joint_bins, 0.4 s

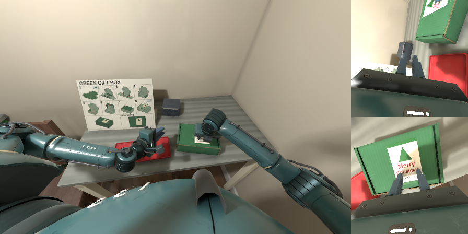R joints 45 19 -60 99 34 -94 56, 475 -51 870, 30 4 -95, 9 -100 -1, 36. L joints 53 59 -101 132 -30 -61 17, 429 153 927, 90 -26 -35, -38 -5 -93, 14. Torso joints 435. Base. Head 12 45. Camera 109 17 1365, 69 15 -71, 21 -98 0

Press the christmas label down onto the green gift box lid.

125 128 126 125 126 132 128 83 128 128 128 128 128 128 128 33 128 128 128 128 128 128
